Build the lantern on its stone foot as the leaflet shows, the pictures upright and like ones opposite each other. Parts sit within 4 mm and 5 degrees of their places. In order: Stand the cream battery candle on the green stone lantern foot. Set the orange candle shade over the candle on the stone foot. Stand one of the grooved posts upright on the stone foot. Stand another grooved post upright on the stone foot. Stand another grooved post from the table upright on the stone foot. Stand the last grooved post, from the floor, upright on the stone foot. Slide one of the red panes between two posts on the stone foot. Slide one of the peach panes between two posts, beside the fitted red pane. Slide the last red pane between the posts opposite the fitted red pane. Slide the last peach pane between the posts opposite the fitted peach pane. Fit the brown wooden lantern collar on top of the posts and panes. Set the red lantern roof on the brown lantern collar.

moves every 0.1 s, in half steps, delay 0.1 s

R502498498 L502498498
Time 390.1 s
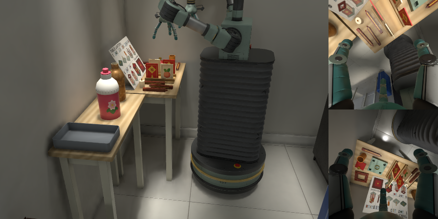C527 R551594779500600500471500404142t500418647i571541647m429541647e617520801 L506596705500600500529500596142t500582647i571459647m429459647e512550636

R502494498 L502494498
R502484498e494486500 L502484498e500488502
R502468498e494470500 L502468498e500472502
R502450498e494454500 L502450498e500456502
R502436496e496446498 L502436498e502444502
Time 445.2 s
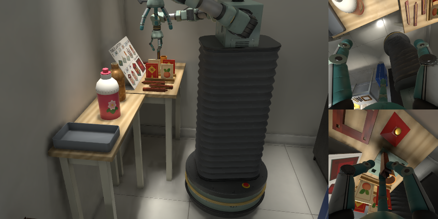C527 R489641796501600502599499483027t500469647i516508650m484507649e556573772 L493564617500600500498500600142t500582647i571459647m429459647e519518553

Rt500498500i501501500m498501500
Rt500496500i502502500m498502500
Rt500495500i503503500m497502500
Rt500495500i507505499m493505499
Rt500499500i509506498m492507498
Rt500503500i506504498m494505498
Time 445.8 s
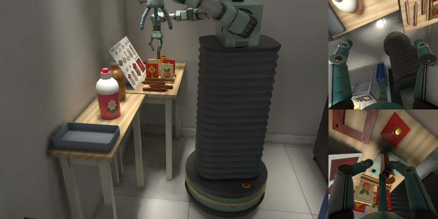C527 R489641796501600502599499483037t500464647i519510649m480509649e555573772 L492564617500600500498500600142t500582647i571459647m429459647e519518553

Rt500506499i503502498m498503498
Rt500507500
R502484498i499500499
R502468498t500503500
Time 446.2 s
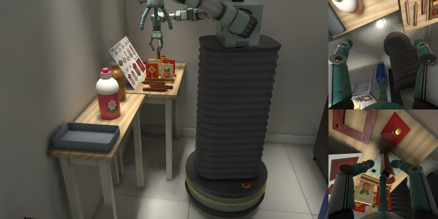C527 R489641796501600502599499483042t500469646i525514647m475514647e556573772 L493564617500600500498500600142t500582647i571459647m429459647e519518553

R502436496
R502406492
R494408464502500500500
R481438419504500500500
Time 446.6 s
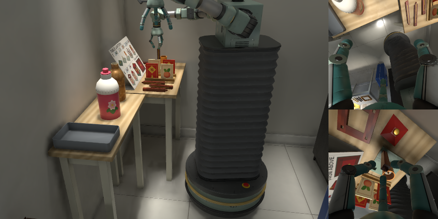C527 R489633796501600502599500483040t500472647i524514647m475514646e556570773 L492564617500600500498500600142t500582647i571459647m429459647e519518553

R469476378
R464502358504500498500
R462512352504500498500
R462516350506498498500
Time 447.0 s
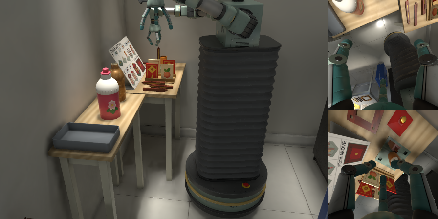C527 R485627781501600504599500483040t500472646i524514647m475514646e555568773 L493564617500600500498500600142t500582647i571459647m429459647e519518553

R462518350
R462518348504498498500
R462518348504500498500
R460516348506500500500
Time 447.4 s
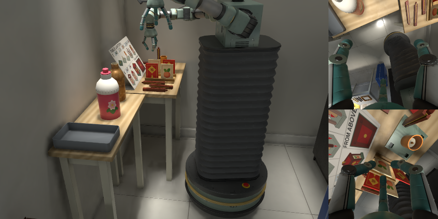C527 R478630756502600507599500484040t500472646i524514647m475514646e546572768 L492564617500600500498500600142t500582647i571459647m429459647e519518553

R460518350506500500500
R462520352
R466536358504500500500e418524417
R469560370504500500500e427530416
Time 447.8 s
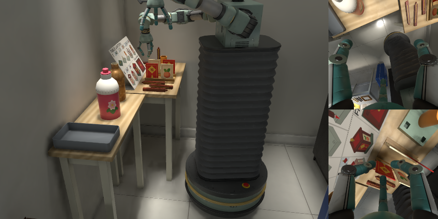C527 R471634732502599510599500484040t500472646i524514647m475514646e534576757 L492564617500600500498500600142t500582647i571459647m429459647e519518553

R476588398506498500500e438536420
R484608431e460550434
R492604462504500500500e479550451
R499586482502500500500
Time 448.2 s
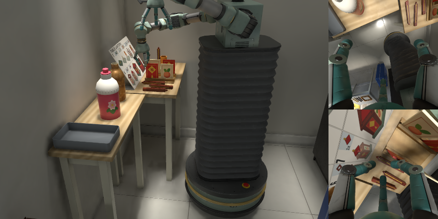C527 R466646714502599513599500485040t500472646i524514646m475514646e524581745 L492564617500600500498500600142t500582647i571459647m429459647e519518553

R502554492
R504528498
hold
R502500498
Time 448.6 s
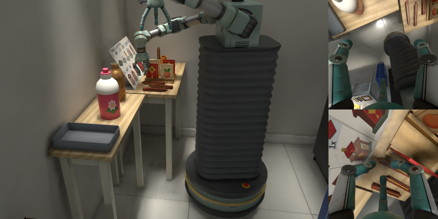C527 R466658712503599514599499485040t500472646i524514646m475514646e523587741 L493564617500600500498500600142t500582647i571459647m429459647e519518553

hold
hold
hold
R502512498t500501500i499499500m501500500
R502530498t500505499i494497498m506497498
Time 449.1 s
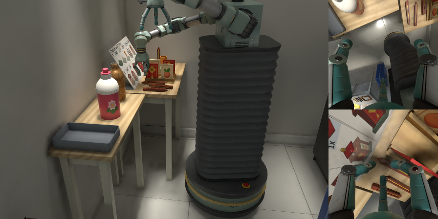C527 R466659712503599514599500485040t500472646i524514646m475514646e523587741 L492564617500600500498500600142t500582647i571459647m429459647e519518553

R500558496t500501500i499500500m501500500
R500574496t500505499i494497498m506497498
R502574498t500498501i502501501m498501501
R502558498500500502500
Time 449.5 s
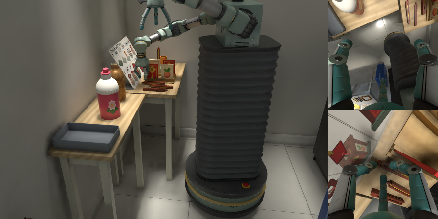C527 R465668711503599514599499485031t500476646i520512645m479512645e523592739 L493564617500600500498500600142t500582647i571459647m429459647e519518553

R502534500
Rt500499500
R502502498
hold
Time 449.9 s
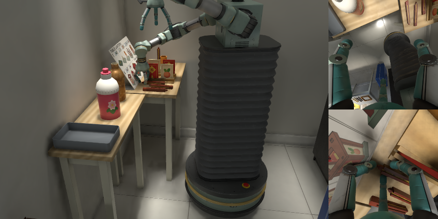C527 R466675712502599514599500485037t500473647i523513646m477513646e524596737 L493564617500600500498500600142t500582647i571459647m429459647e519518553

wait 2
Ri496498501m504498501
hold
Rm504498501
Ri496497501m504498501
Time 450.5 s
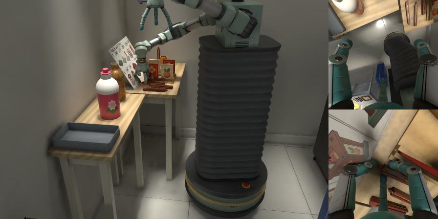C527 R465675711502599514599500485033t500473647i520512647m480512647e524596737 L492564617500600500498500600142t500582647i571459647m429459647e519518553

Ri496497501m504497501
Ri496497501m504497501
Ri495497500m505497500
Ri494497499m506497499
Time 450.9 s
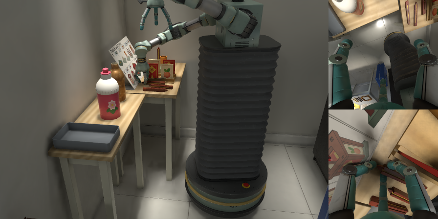C527 R466675711502599514599500485028t500473647i517509649m483510649e524596737 L493564617500600500498500600142t500582647i571459647m429459647e519518553

Ri493497498m507497498
Ri492498498m507497498
Rm507498498
Ri493499498m507499498
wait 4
R502498500
hold
hold
R502480500498500500500
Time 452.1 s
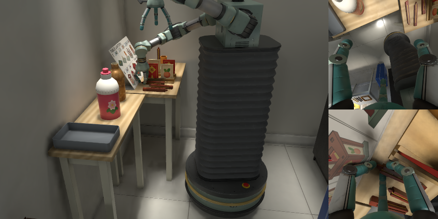C527 R465675711502599514599500485025t500473647i516507649m484508649e524596737 L493564617500600500498500600142t500582647i571459647m429459647e519518553

R502456500496500502500
R502418500492500502500
R504386502488500501500
R504360502486500501500
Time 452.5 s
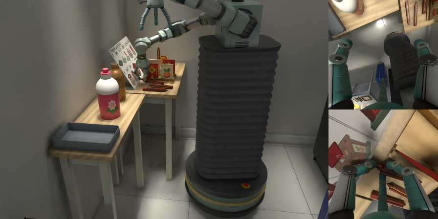C527 R465667711501599511599500485025t500473647i516507649m484508649e524593739 L492564617500600500498500600142t500582647i571459647m429459647e519518553

R504346502484500501500
R504340500486500501500
R502338500488500501500
R502336498
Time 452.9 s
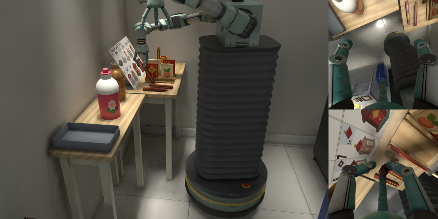C527 R466643712500600503599500485025t500473647i516507649m484508649e525581747 L493564617500600500498500600142t500582647i571459647m429459647e519518553

R504336500496498500500
R507340512498492500500e495412510
R514348529498480500500e503414514
R526374564500458500500e526426532
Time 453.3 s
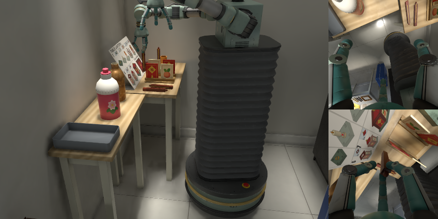C527 R466616713499600500599501487025t500473647i516507649m484508649e525566751 L492564617500600500498500600142t500582647i571459647m429459647e519518553

R539404598500436498500
R549444627500420498500
R552474643500410500500
R554492647500404500500
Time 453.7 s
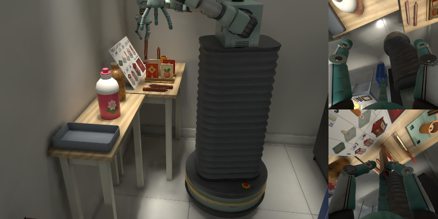C527 R472602729500600500598500522025t500473647i516507649m484508649e532555759 L493564617500600500498500600142t500582647i571459647m429459647e518518553

R554500647500402500500
R554508645502402500500
R552524639502402500500
R545558621502406500500
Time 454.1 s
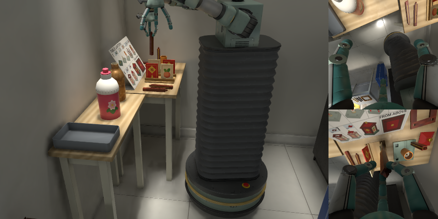C527 R480603754500600500572500570025t500473647i516507649m484508649e547552769 L493564617500600500498500600142t500582647i571459647m429459647e518518553

R537590596500414500500
R525618561500430500500
R514624533500448500500
R507608510502466500500
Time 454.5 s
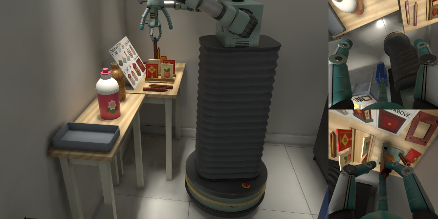C527 R485618769500600499532500595025t500473647i516507649m484508649e556556774 L493564617500600500498500600142t500582647i571459647m429459647e518518553

R504580500502478500500
R504546496
R504520498500494502500
hold
